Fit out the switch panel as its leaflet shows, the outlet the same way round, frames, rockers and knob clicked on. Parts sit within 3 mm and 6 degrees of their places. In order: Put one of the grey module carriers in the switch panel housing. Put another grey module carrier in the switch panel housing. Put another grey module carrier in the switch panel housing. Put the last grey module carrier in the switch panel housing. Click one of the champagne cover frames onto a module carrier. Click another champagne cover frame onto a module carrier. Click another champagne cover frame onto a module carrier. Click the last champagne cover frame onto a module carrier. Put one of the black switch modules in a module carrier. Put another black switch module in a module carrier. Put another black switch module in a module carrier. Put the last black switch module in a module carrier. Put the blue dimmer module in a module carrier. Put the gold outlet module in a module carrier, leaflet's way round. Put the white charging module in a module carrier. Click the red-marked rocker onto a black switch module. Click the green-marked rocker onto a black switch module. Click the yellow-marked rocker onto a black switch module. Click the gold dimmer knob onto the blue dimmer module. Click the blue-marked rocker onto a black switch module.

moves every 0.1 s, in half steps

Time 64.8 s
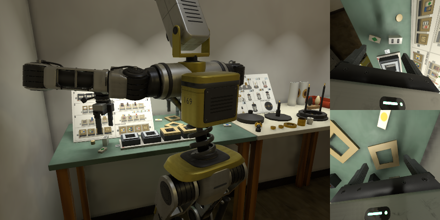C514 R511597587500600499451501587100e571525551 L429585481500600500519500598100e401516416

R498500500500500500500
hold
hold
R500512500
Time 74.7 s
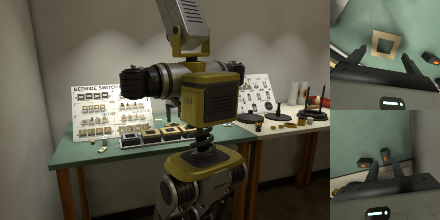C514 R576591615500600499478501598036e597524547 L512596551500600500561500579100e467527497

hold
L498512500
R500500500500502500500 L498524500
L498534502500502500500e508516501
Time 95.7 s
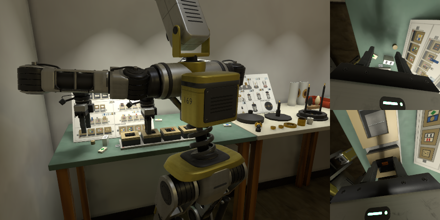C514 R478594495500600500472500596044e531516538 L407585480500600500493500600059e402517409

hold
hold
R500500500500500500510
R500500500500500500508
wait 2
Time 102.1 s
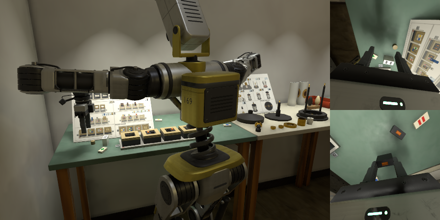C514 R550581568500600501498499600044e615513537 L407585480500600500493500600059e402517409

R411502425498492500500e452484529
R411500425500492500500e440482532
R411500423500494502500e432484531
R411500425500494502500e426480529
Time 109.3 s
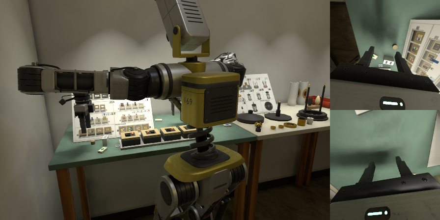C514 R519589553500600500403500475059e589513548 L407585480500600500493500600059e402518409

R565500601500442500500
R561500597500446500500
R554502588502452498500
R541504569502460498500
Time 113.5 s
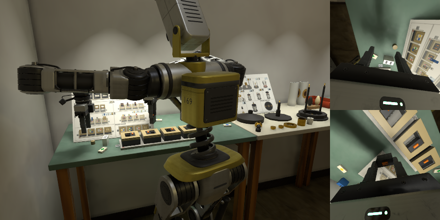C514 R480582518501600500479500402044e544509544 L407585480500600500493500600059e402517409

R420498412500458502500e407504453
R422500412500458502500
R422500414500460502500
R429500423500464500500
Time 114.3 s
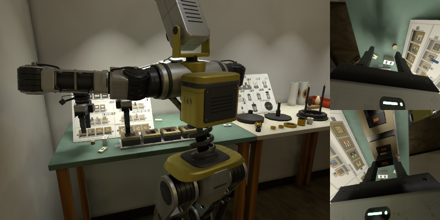C514 R453582488500600500527500404044e515514523 L407585480500600500493500600059e402517409

hold
hold
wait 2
R502502500
R502506500
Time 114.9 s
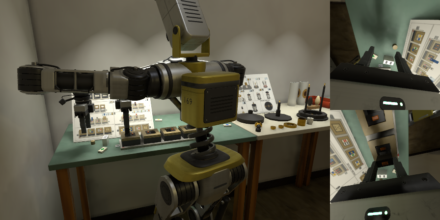C514 R453582487500600500528500404044e514514523 L407585480500600500493500600059e402517409

R502510502
R500512502498500502500
R500512500
R500512500
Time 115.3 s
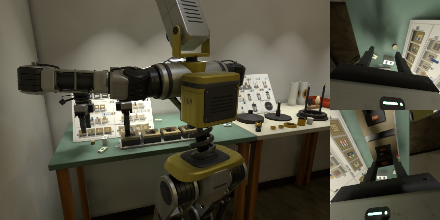C514 R453585488499600499528500404044e515516523 L407585480500600500493500600059e402517409

R500512500
R500510498
R500510498
R500510500
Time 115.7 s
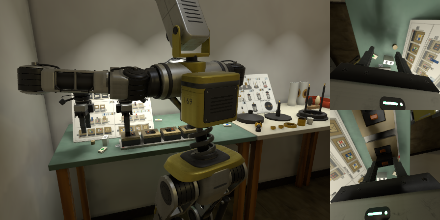C514 R453588488499600499528500404044e515517523 L407585480500600500493500600059e402517409

R500512500
R500512500
R500512500
R500510500
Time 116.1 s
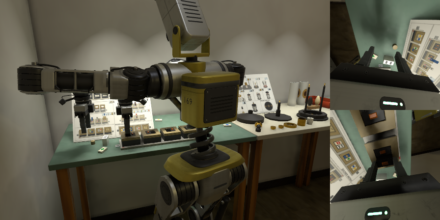C514 R453590488499600499528500404044e514519523 L407585480500600500493500600059e402517409

R500510500
R500510502
R500512500
R500512500
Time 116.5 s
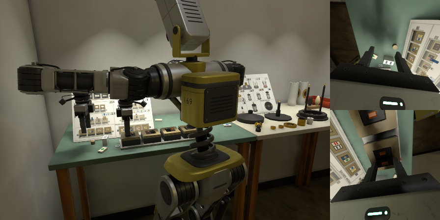C514 R453593488499600499528500404044e514520523 L407585480500600500493500600059e402517409

R500510500
hold
hold
hold
R500500500500500500510
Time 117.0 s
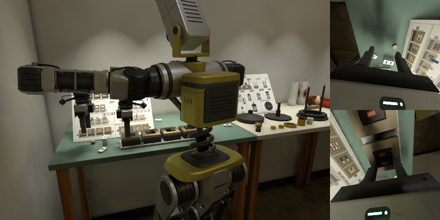C514 R453594488499600499528500404044e514521523 L407585480500600500493500600059e402517409

R500500500500500500508
hold
hold
R500496500
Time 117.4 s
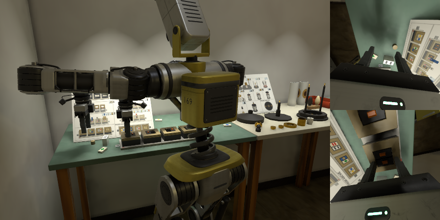C514 R453594488499600499528500404052e514521523 L407585480500600500493500600059e402517409

R500482500
R506470506500502500500
R521460522500512500500
R541460541500526500500
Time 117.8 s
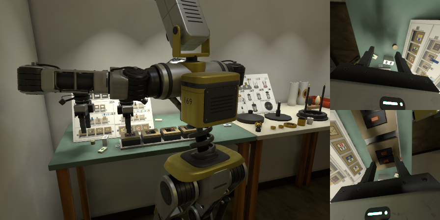C514 R455588490499600500524500403052e516517526 L407585480500600500493500600059e402517409

R564474565500538498500
R578490580500548498500
R586498586500552500500e590476561
R588500589500552500500
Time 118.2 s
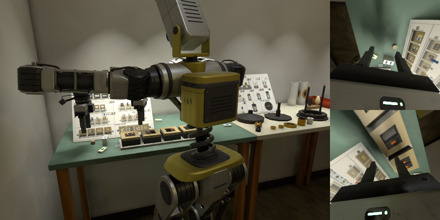C514 R469584504499600500495500400052e533511539 L407585480500600500493500600059e402517409

R588500589500554498500
R588502587500554498500
R588500587500552498500
R586500588500552498507e603490519
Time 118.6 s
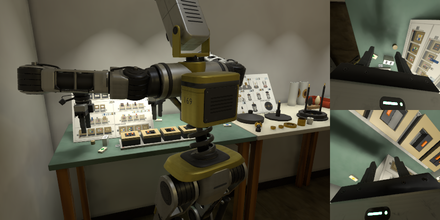C514 R490584526499600500451500413052e557509548 L407585480500600500493500600059e402517409

R586500588500552498500
R586500586500552500500
R588500587500552500500
R588500589500552498500
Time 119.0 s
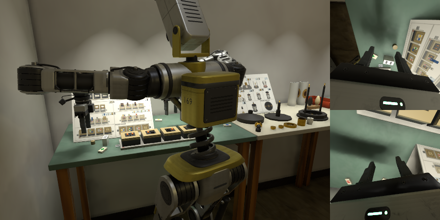C514 R510584545499600500420499439059e579509550 L407585480500600500493500600059e402517409

R586500588500552498500e581500486
R586500586500554498500
R586498586500554498500
R588500589500552500500
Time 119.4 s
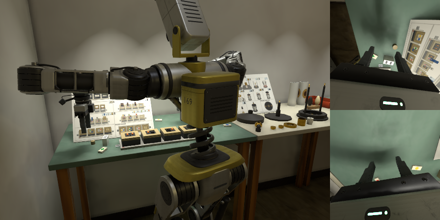C514 R529584565500600500403500477059e596511546 L407585480500600500493500600059e402518409

R588500589502552500500
R586500586500552498500e537506485
R586500586500552498500e523502490
R582500584502550500500
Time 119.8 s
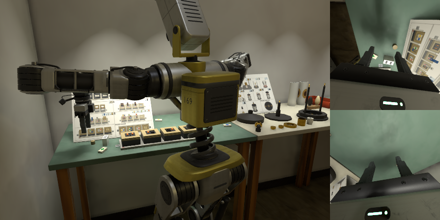C514 R548584585500600500401500517059e604513543 L407585480500600500493500600059e402517409

R573500575502544500500
R560500560500536498500
R545500545500528498500
R530500530500518500500
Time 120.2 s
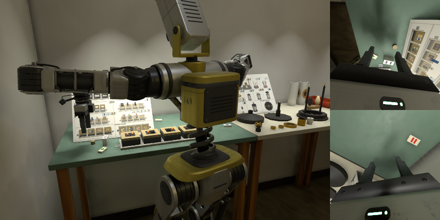C514 R562584599500600500410500544059e605515543 L407585480500600500493500600059e402517409

R513500515502508500500
hold
hold
hold
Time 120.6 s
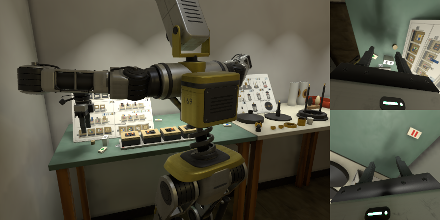C514 R563584600500600500412500547059e605515543 L407585480500600500493500600059e402517409

B500500502
B499500511
B498500525
R498498500 L498500498 B497500540
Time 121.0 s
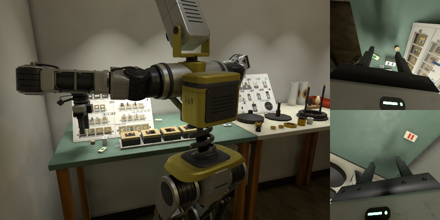C514 R560584601500600500411500545059e601515545 L407585477500600500491500600059e404517404

R496498500 B495500552
L500500498 B494500562
L500500498 B494500568
R498500500 B494499569
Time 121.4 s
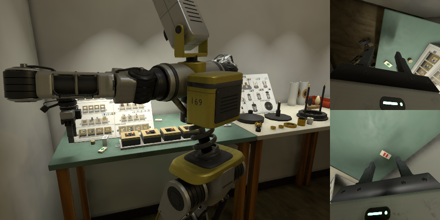C514 R528584602500600500404500527059e582515555 L403585449500600500471500596059e413518379

B495499567
B495500562
B496500553
R502500500 B496500541
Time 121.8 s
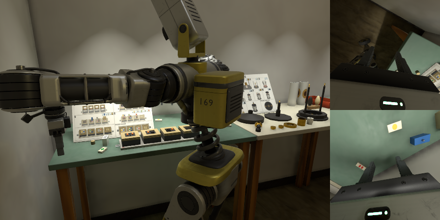C514 R498584596500600500400500508059e560515561 L404585423500600501454500589059e428518356

B498500527
B499500511
R502500500 L500500504
hold
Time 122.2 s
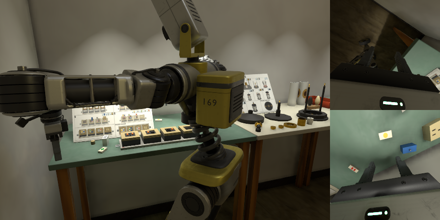C514 R492584594500600501400500503059e554515562 L406585417500600500450500586059e433518351

R502500500
hold
hold
hold
R488500501
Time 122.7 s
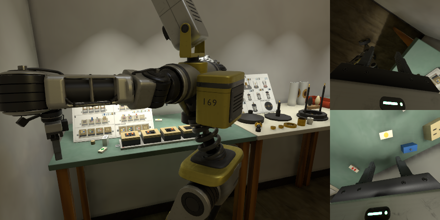C514 R492584594500600501400500503059e555515562 L406585417500600500450500586059e432517351

R470500500
R444500500
R424502503
R416510502
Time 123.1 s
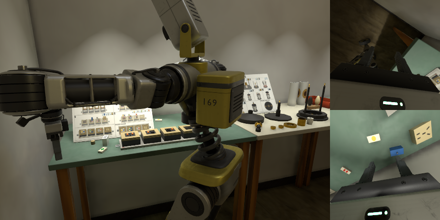C514 R478585595500600500400500503059e543516561 L406585417500600500450500586059e432517351

R424518503
R454526501
R482526501
R496514502
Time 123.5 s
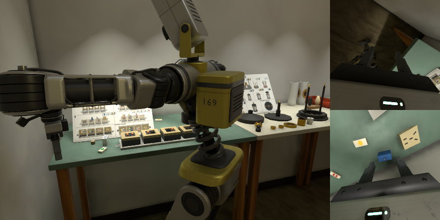C514 R470590595500600500400500503059e530520558 L406585417500600500450500586059e432517351

hold
R500500500
hold
hold
R502510500498500500500
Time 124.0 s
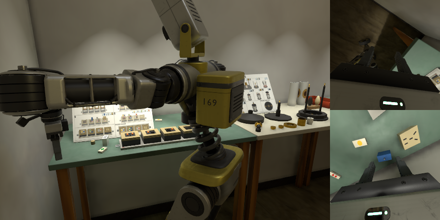C514 R469590595500600500400500503059e530520558 L406585417500600500450500586059e432517351

R504522502
R502530502
R502530500
R500528500
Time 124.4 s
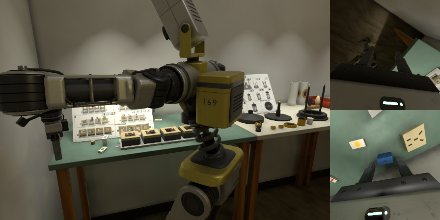C514 R470596595500600500400500503059e529523557 L406585417500600500450500586059e432517351

R500522500
R500514500
R500504500500500500474
hold
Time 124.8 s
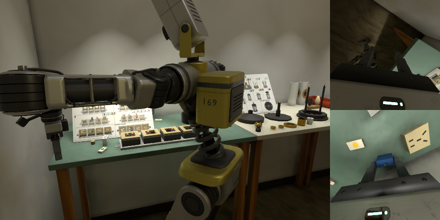C514 R470599595500600499400500503044e529525557 L406585417500600500450500586059e432517351

hold
hold
R500498500
R500486500
R504476498
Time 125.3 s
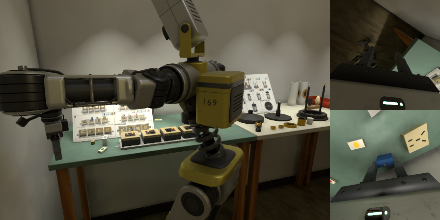C514 R470597595500600499400500503044e529524557 L406585417500600500450500586059e432517351

R521472491500502500500
R543472483500504500500
R567476465500506500500e593466519
R582480446500506500500e609466514
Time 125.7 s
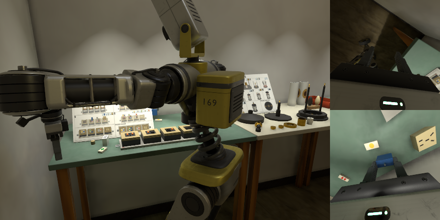C514 R481591589500600500400500507044e542518561 L406585417500600500450500586059e432518351

R580482424498506500500
R569484405498510500500
R548486391498520498500
R528484384498528498500
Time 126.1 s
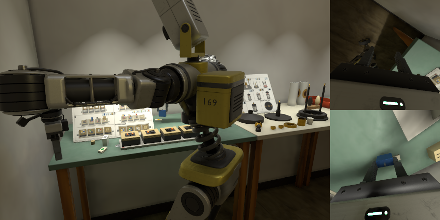C514 R494588571499600500401499515044e563515561 L406585417500600500450500586059e432517351

R513484379498534500500
R503486378498540500500e498484498
R497486377498544498500e474478500
R493486377498544498500
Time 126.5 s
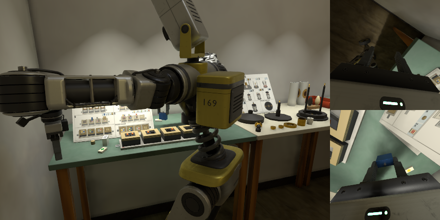C514 R495584541500600500412500547044e564512561 L406585417500600500450500586059e432518351

R487486377498548500500
R481488378498552500500
R471490380500558500500
R462492383498562500500e383468480
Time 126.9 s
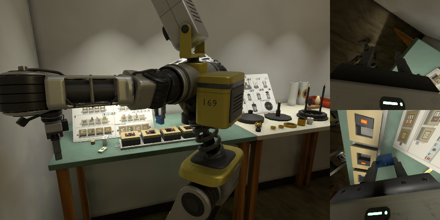C514 R491582514499600500438499578044e547508560 L406585417500600500450500586059e432518351

R461494395498562500500
R462496411498556500500
R472500438498540500500
R482504465498522500500
